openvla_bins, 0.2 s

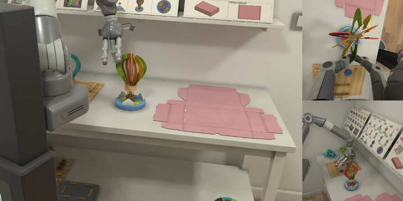R -156 -187 1494, 14 96 25, -8 26 -96, 0, tips 0 -8 174, 30 124 156, 0 12 176, -30 126 156. Base. Camera 666, 5 -91 -41

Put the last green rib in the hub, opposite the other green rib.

128 129 129 128 128 131 0 128 128 128 128 128 128 128 128 128 128 128 128 128 128 128
